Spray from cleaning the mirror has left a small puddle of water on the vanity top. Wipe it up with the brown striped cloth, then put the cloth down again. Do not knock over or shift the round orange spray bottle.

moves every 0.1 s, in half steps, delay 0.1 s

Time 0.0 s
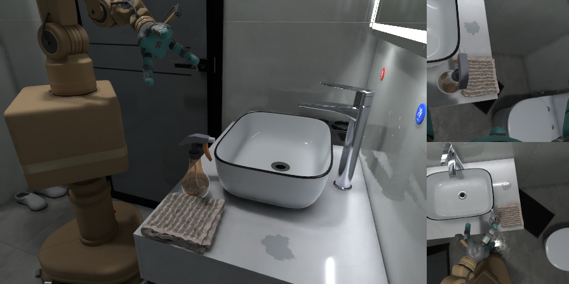C525 R469527429553551432427488433133t500420620i570540620m430540620e372430493

hold
R501504493504498496500t500504500i497498500m503498500
R503510483511496490500t500507500i494496500m506496500
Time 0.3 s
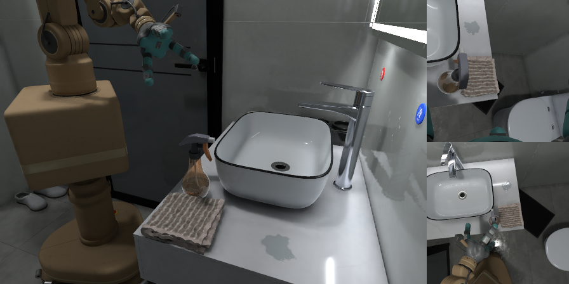C525 R469527429554551432427488433133t500420620i569540620m431540620e372430493

R506520468518494486500t500510500i492495500m508495500
R507528456524494481500t500510499i491495499m509495499
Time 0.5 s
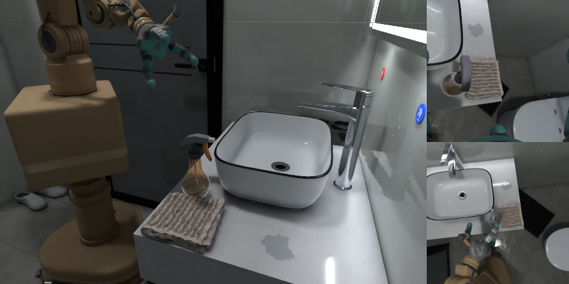C525 R470528426557552436427495431129t500425620i565537620m435537620e373431492

R508532449529494478500t500511499i491495499m509495499
R507532447533492477500t500502500i497498500m503498500
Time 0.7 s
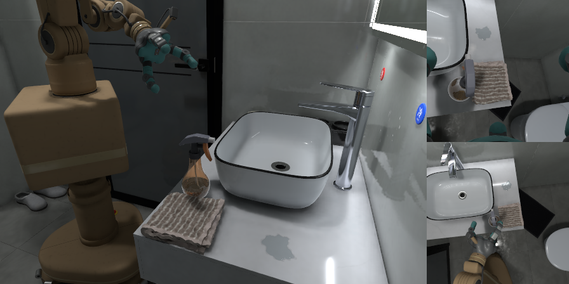C525 R471532422562553442429506430116t500432620i559534620m441534620e377431490

R508532449534492478500t500511501i486492501m514492501
R510534448535492480500t500503500i499499500m501499500
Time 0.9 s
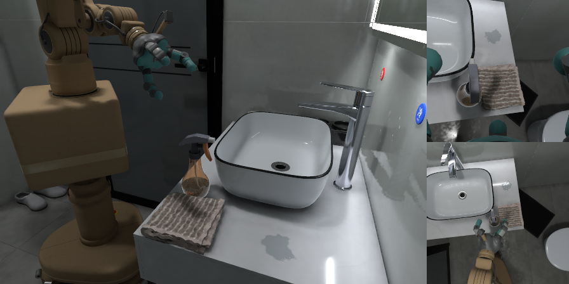C525 R471535416568554450432520429109t500434620i556532620m444532620e382432485

R510536450537492484500t500505500i495497500m505497500
R510536450537492485500t500498499i503502499m497502499
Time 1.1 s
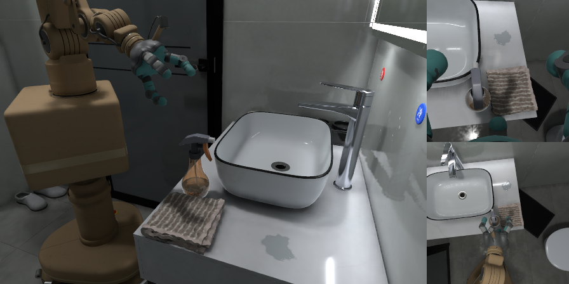C525 R472539411572555459436533431099t500439620i552530620m448530620e386433479

R509536451536492486500
R510536450537492488500
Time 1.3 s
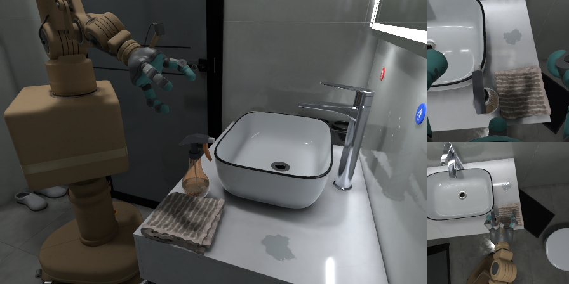C525 R473542406576556468439545434100t500439620i552530620m448530620e390436472

R510538450538494492500
R511540452539494494500
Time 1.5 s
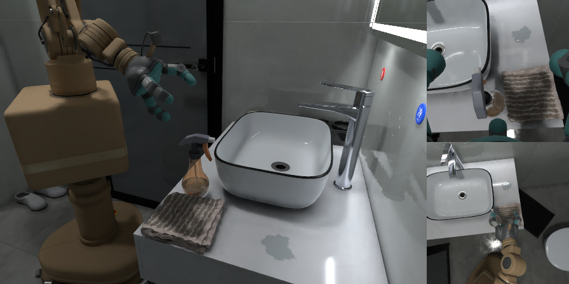C525 R475546401579556477443555439103t500438619i554531620m446531620e393439464

R510542453539494494500
R510544454540494495500
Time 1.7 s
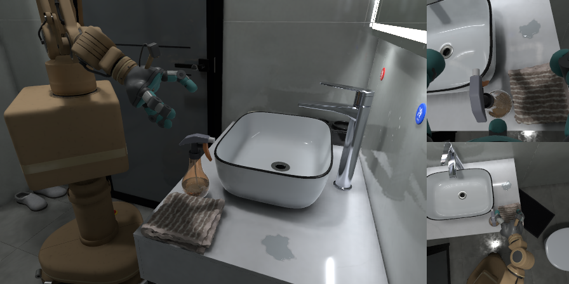C525 R476551396581557487446565446104t500437619i554531620m446531620e396443457

R510546457538494501500
R511548459538494505500
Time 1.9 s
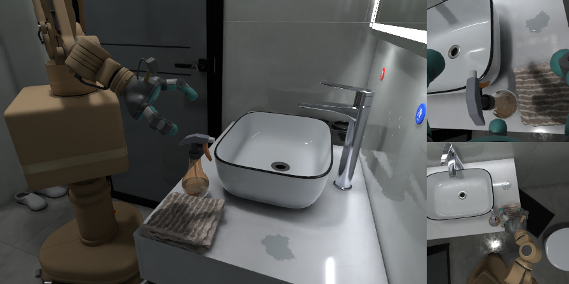C525 R477555391582557497448573455104t500437619i554531620m446531620e398448449

R511550461537494511500
R511552465537494515500
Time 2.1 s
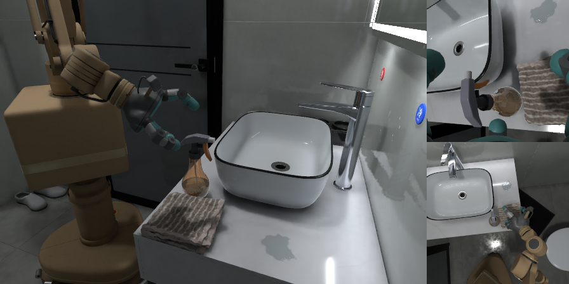C525 R478560387581559506447577464104t500437619i554531620m446531620e400454442

R511552472533494517500
R509552482528496515500
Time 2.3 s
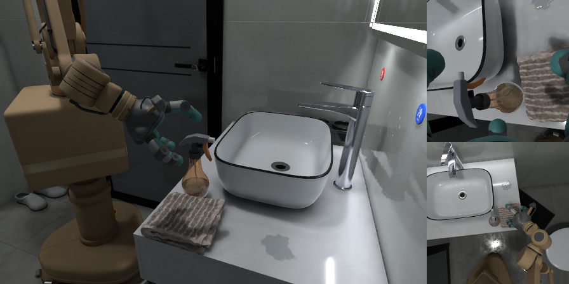C525 R479566384577562516443578473104t500437619i554531620m446531620e402459437

R507546492516498510500
R507542501507500505500
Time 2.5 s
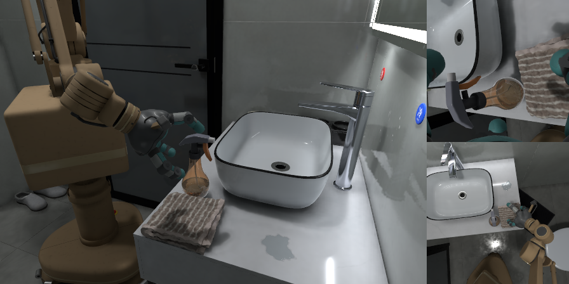C525 R480571382574564522440577479104t500437619i554531620m446531620e404465432

R504528504
R502514504
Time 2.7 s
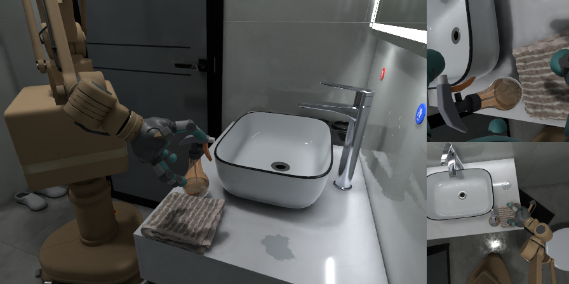C525 R481575383573564523439577481104t500437619i554531620m446531620e406468430

hold
hold
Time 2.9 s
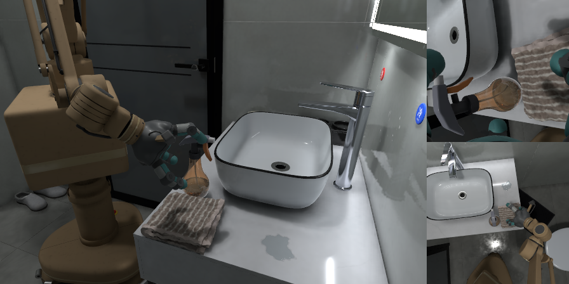C525 R481576383573564523439577480104t500437619i554531620m446531620e406469430

hold
R500502500
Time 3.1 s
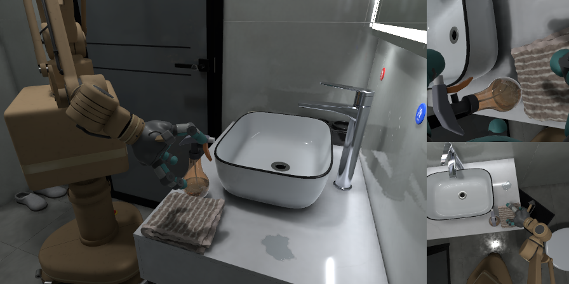C525 R481576383573564523439576480104t500437619i554531620m446531620e406470430

R500514500e500516500
R500532500e500534500
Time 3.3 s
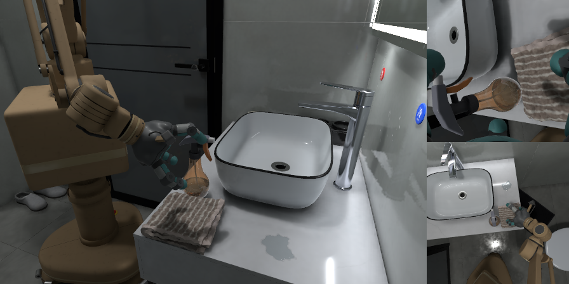C525 R481577383573564523439576480104t500437619i554531620m446531620e407470430

R500548500e500548500
R500554500e502552495
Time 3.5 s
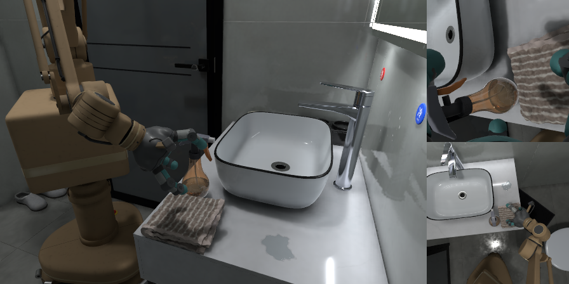C525 R481581383573564523439576480104t500437619i554531620m446531620e407473430

R500554500e502552495
R500548500e501550497
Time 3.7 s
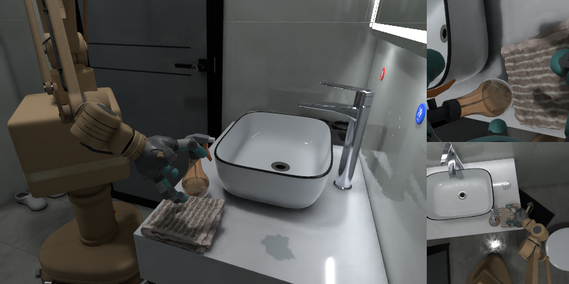C525 R481587383573564523439576480104t500437619i554531620m446531620e407478429

R500544500e500546500
R500544500e500546500
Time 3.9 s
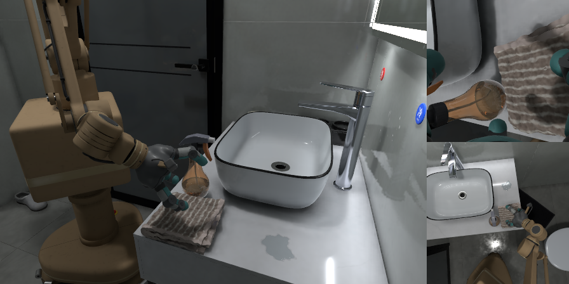C525 R481592383573564523439576480104t500437619i554531620m446531620e407483429

R500546500e500548500
R498542501e498544501
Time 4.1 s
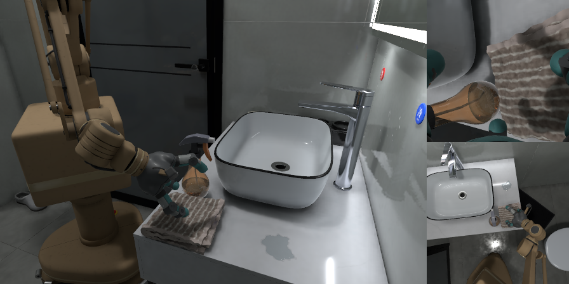C525 R481596383573564523439576480104t500437619i554531620m446531620e407488429

R498530501e497534504
hold
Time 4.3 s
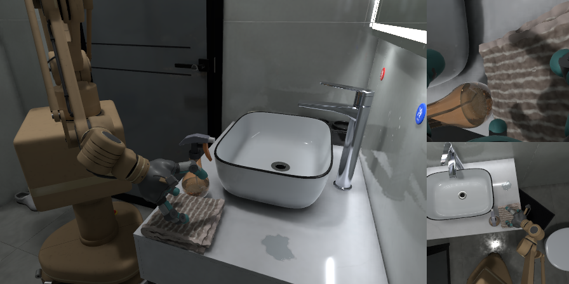C525 R481601383573564523439576480104t500437619i554531620m446531620e407493429

hold
hold
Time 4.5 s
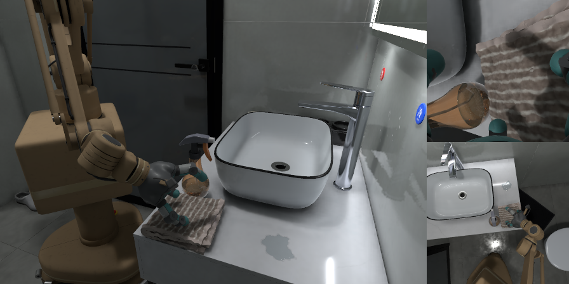C525 R481602383573564523439576480104t500437619i554531620m446531620e406495430

hold
hold
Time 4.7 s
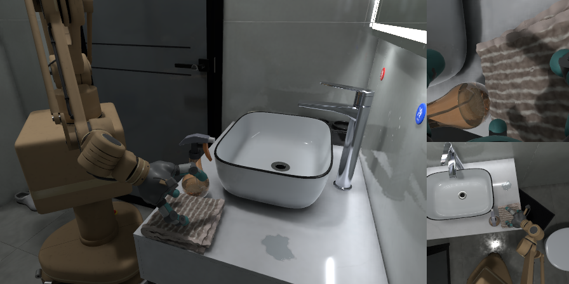C525 R481601383573564523439576480104t500437619i554531620m446531620e406495430

R500502500
R500506500
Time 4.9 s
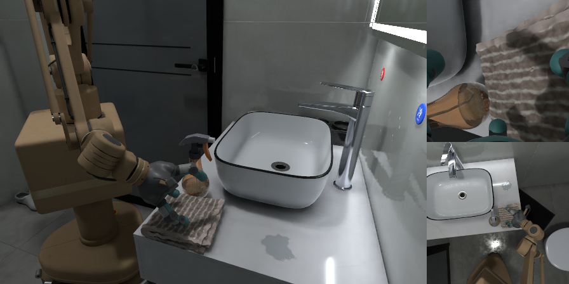C525 R481601383573564523439576480104t500437619i554531620m446531620e406495430

R500510500
R502510499
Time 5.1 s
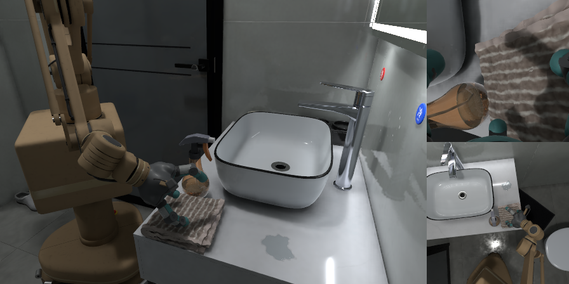C525 R481602383573564523439576480104t500437619i554531620m446531620e407495430

R502510499
R501512502
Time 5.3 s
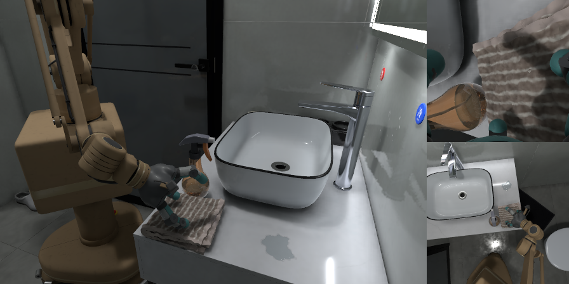C525 R481603383573564523439576480104t500437619i554531620m446531620e407496429

R500512500
R500512500
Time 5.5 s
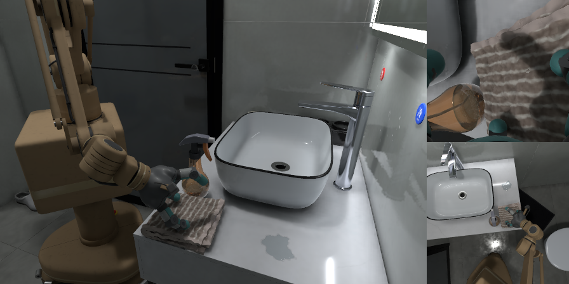C525 R481605383573564523439576480104t500437619i554531620m446531620e407497429

R500512500
R500512500
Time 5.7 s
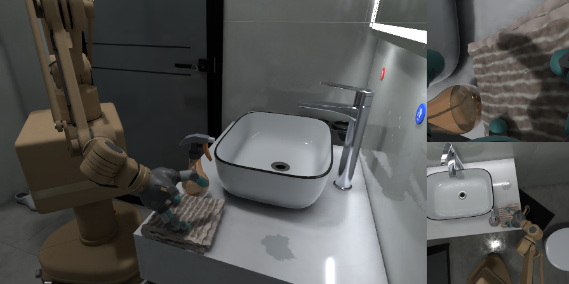C525 R481606383573564523439576480104t500437619i554531620m446531620e408498428

R500512500
R500512500
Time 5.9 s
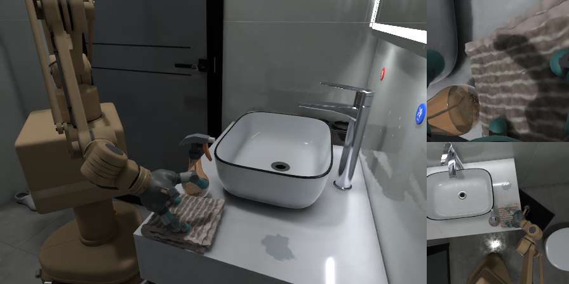C525 R481607383573564523439576480104t500437619i554531620m446531620e408499428

R500512500
R500500500
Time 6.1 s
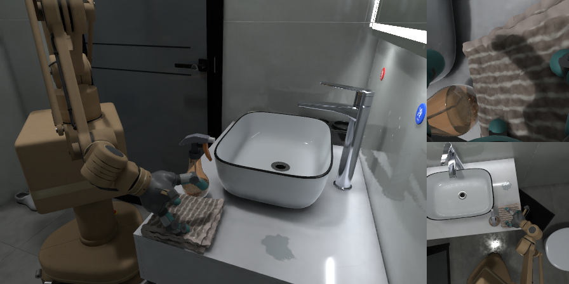C525 R481608383573564523439577480104t500437619i554531620m446531620e408500427

hold
hold
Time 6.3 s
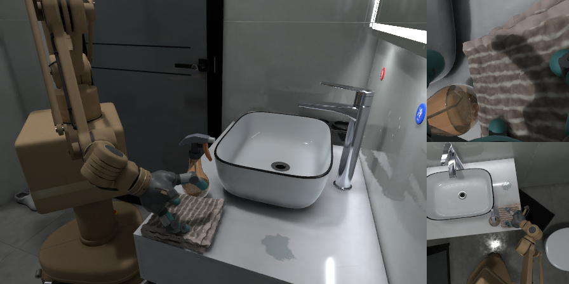C525 R481608383573565523439576480103t500437619i554531620m447531619e408499427

hold
hold
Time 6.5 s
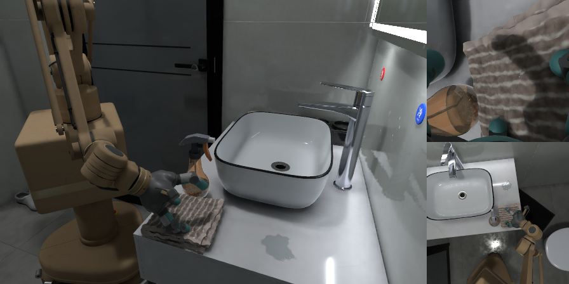C525 R481608383573565523439576480103t500437619i554531620m446531620e408499427

hold
Rt500501500i499500500m500500501
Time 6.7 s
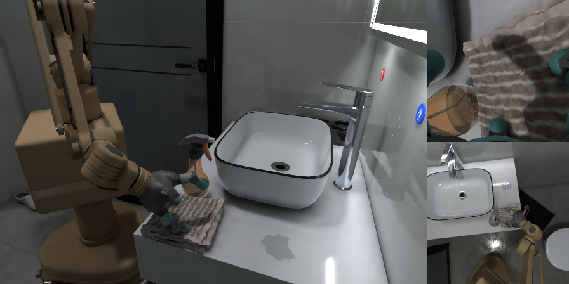C525 R481608383573565523439576480103t500437619i554531620m446531620e408499427

R500504500t500505500i497498500m503498500
R500506500t500506500i496497500m504498500
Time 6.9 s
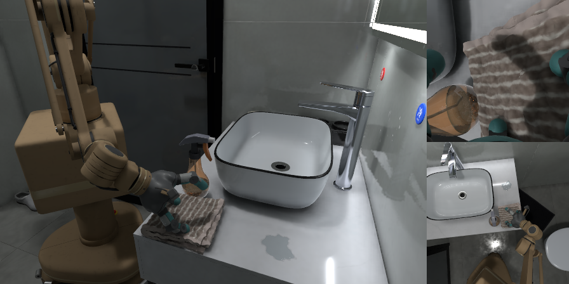C525 R481608383573565523439576480103t500438619i553531619m447531620e408499427

R500506500t500506500i495497500
R502506499t500506500i495497500m504498500
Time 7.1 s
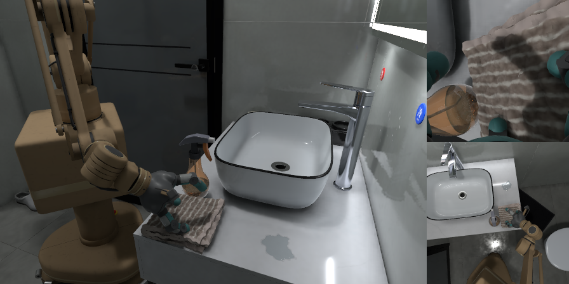C525 R481608383573565523439576480097t500442619i551530619m449530620e408500427

R502506499t500506500i495497500m504497500
Rt500505500i495497500m505497500
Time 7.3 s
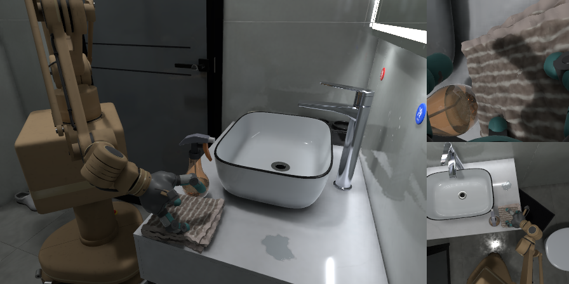C525 R481608383573565523438576480093t500444619i549528619m450529619e408500427

R501506502t500505500i495497500m505497500
Rt500505500i496497500m505497500
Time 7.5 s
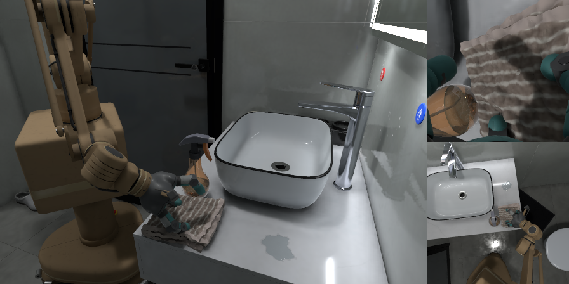C525 R481609383573565523438576480085t500448619i546527619m453527619e408500427

R502506499t500505500i496497500m504497500
Rt500505500i496498500m504498500
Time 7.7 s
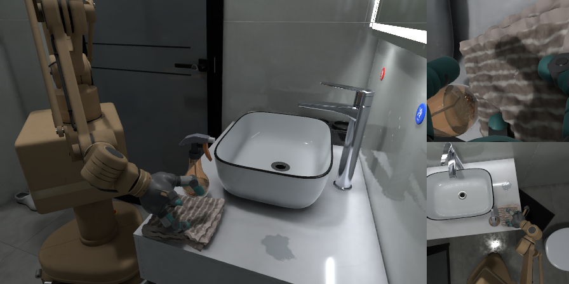C525 R481609383573565523438576480081t500451619i544526619m455526619e408500427

Rt500505500i496498500m504498500
R501504502t500505500i496498500m504498500
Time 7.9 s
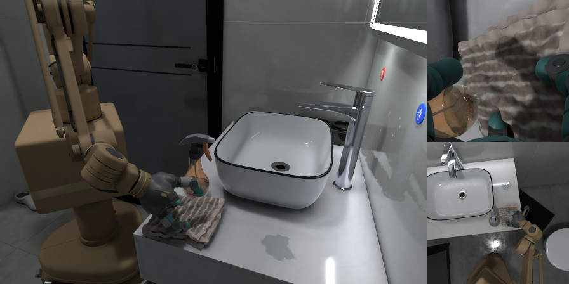C525 R481609382573565523438576480076t500454619i543525619m457525619e408501427

R501506502t500504500i496498500m504498500
Rt500504500i496498500m504498500
